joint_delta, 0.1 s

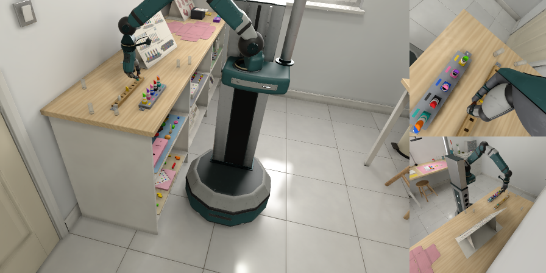R joints 75 38 91 48 -66, 167 -511 913, -58 6 -81, 79 -16 -59, 1, tips 16 34 125, 16 58 126, 6 44 68. Torso joints 619. Base. Camera 1305 57 1526, -77 -14 -62, -23 97 6

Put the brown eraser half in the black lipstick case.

R500515480583330499t500504499i501496499m500500501 B500500500
